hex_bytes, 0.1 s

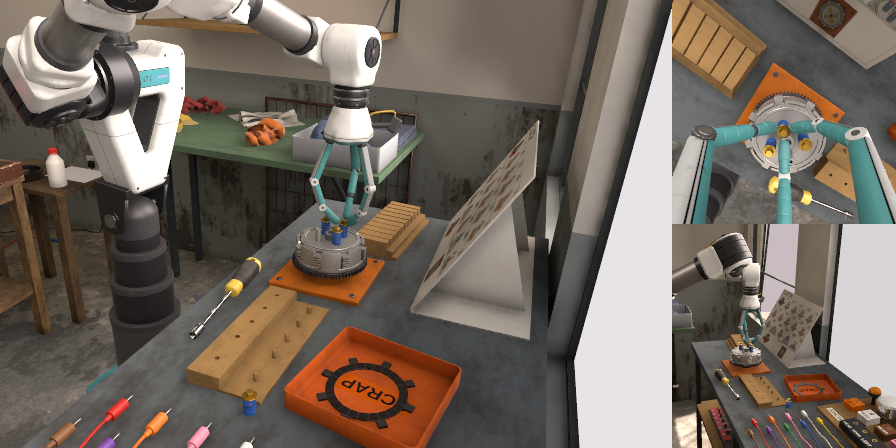R 31 368 879, 0 100 0, -29 0 -96, 19, tips 0 -17 199, 13 8 198, -13 8 199. Base. Camera 482, 2 40 92, 100 -4 0

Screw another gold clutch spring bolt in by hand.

8008237B88027FF7E0D328008008007F47F67FE800800800800800800
